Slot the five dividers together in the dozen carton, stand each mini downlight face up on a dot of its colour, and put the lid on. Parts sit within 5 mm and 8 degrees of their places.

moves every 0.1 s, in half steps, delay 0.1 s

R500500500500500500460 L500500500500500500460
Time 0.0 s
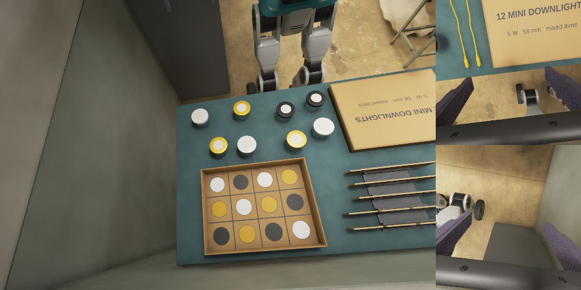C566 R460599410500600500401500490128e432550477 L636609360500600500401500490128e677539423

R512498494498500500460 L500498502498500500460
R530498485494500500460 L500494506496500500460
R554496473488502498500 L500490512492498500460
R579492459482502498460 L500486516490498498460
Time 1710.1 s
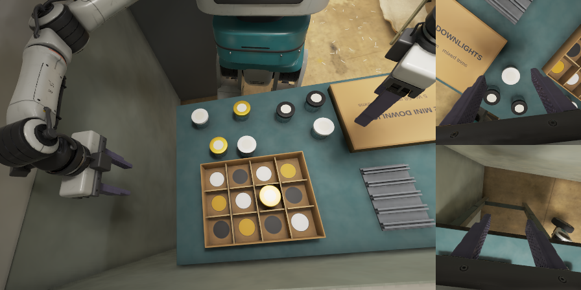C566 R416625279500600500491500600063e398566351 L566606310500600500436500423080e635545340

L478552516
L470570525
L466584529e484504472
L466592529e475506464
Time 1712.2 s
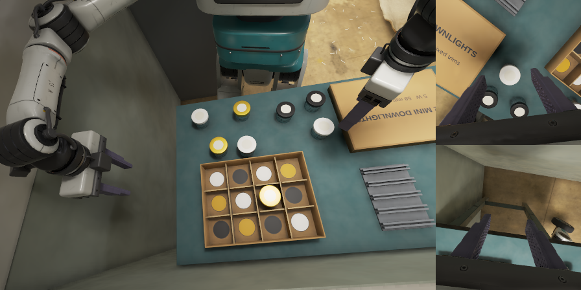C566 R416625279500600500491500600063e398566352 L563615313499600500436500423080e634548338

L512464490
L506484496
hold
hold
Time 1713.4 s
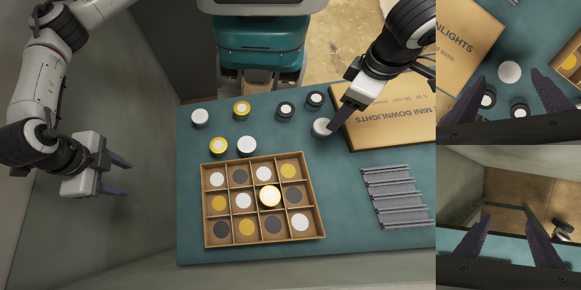C566 R416625279500600500491500600063e398566351 L558627317501600500436501423080e630548333

L488556510
L494538504
L498520502e498502496
L500506500
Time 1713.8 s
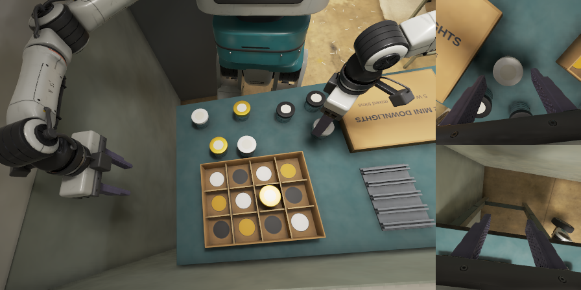C566 R416625279500600500491500600063e398566351 L555640320500600500436500423080e626552327

hold
hold
L506484496
L512466490
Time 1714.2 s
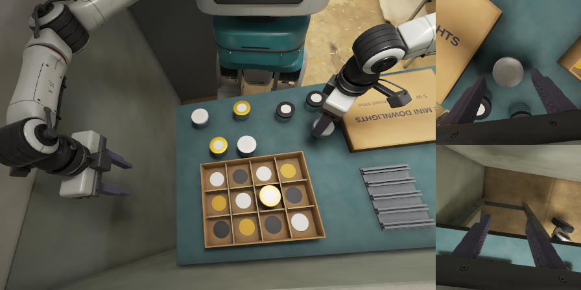C566 R416625279500600500491500600063e398566351 L555641320500600500436500423080e626551327

L518446484
L522430480
L528416478
L532406473e523484536
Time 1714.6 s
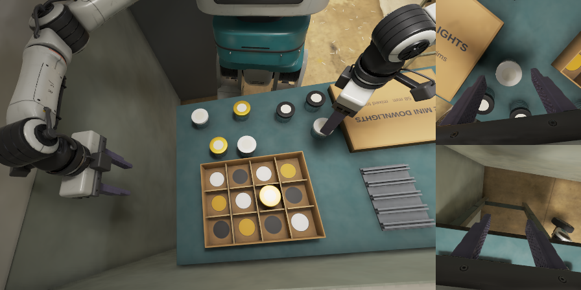C566 R416625279500600500491500600063e398566351 L558630317500600500436500423080e631550333

L530412475e514482528
L526424480e510486520
L520446486
L512464490
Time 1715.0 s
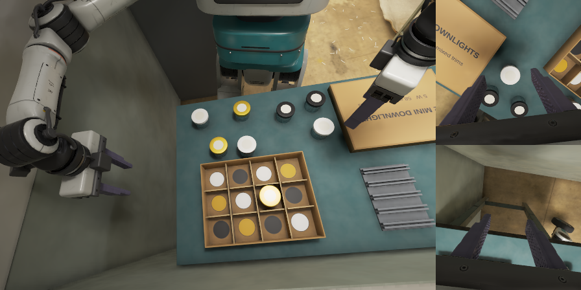C566 R416625279500600500491500600063e398566351 L565611312499600500436500423080e635547340

L506482494
hold
hold
hold
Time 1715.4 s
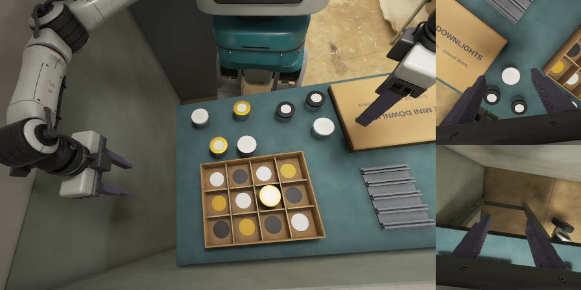C566 R416625279500600500491500600063e398566352 L566605310500600500436500423080e635546340

L494516506
L486534512
L476554518
L470570525
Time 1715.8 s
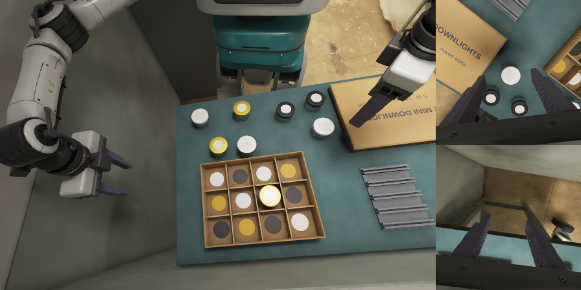C566 R416625279500600500491500600063e398566352 L564611312500600500436500423080e635547339

L466586529e482504472
L464592529e475504464
L470586525e475510464
L480574518e479516470
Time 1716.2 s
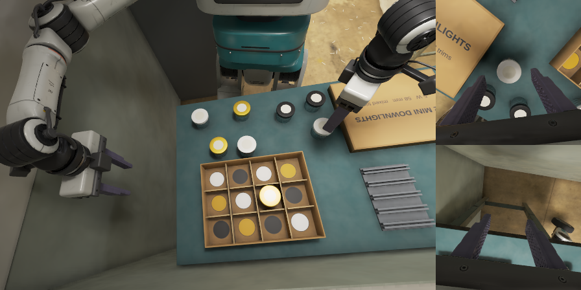C566 R416625279500600500491500600063e398566352 L557629318501600500436501423080e630548333

L488556510e486516478
L494538504e492512486
L498520500
hold
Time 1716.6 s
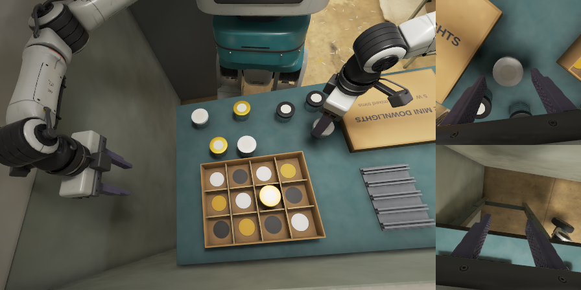C566 R416625279500600500491500600063e398566351 L555641320500600500436500423080e626550327

hold
hold
hold
L504484496
L510468492
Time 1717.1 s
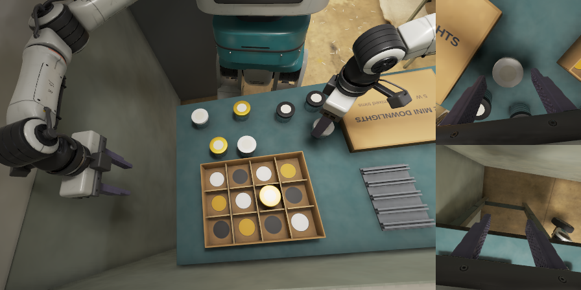C566 R416625279500600500491500600063e398566352 L555640320500600500436500423080e626551327

L518448486
L524430480
L530414475
L532406473e525484538
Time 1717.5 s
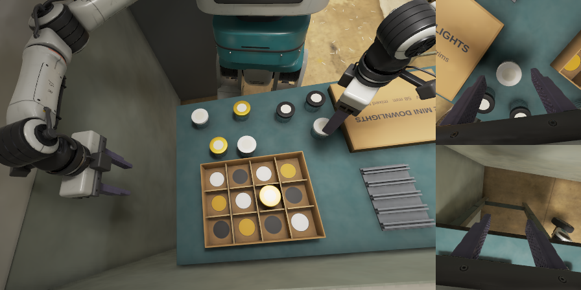C566 R416625279500600500491500600063e398566352 L559627316500600500436500423080e631549333

L530412475e517482530
L524424480
L518444486
L512464490
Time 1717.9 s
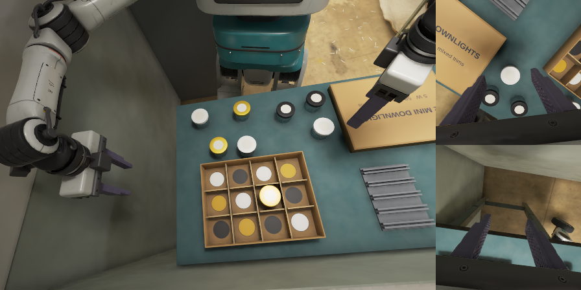C566 R416625279500600500491500600063e398566352 L565609311499600500436500423080e635547340

L508482494
hold
hold
hold
L492516506
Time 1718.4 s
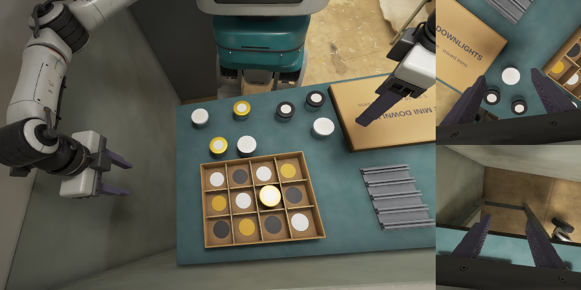C566 R416625279500600500491500600063e398566352 L567606310500600500436500423080e635546340

L486534512
L478554518
L470570525
L464586529e484502472
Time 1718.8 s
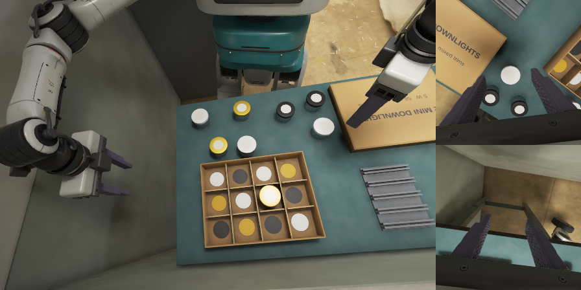C566 R416625279500600500491500600063e398566352 L564613313500600500436500423080e634547338

L464592529e475504464
L472586524e475510464
L480574518e479514470
L486556510e488514478
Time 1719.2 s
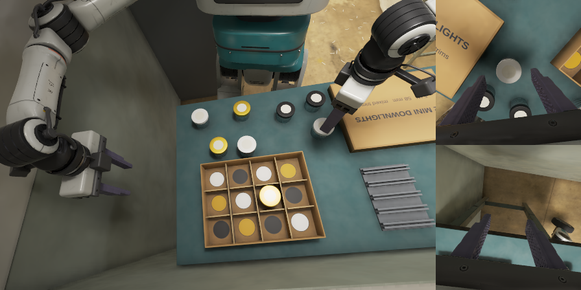C566 R416625279500600500491500600063e398566352 L557632318501600500436501423080e628548331

L494538504e492512486
L498520502
hold
hold
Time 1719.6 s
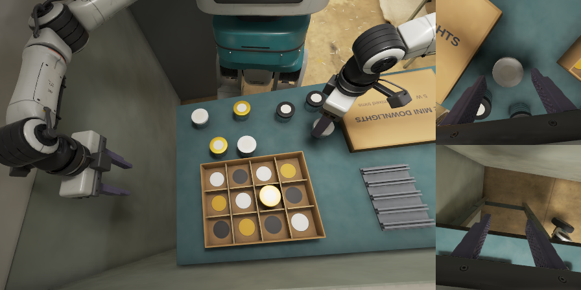C566 R416625279500600500491500600063e398566351 L555641320500600500436500423080e626550327

hold
hold
L506484496
L512466490
L518448484
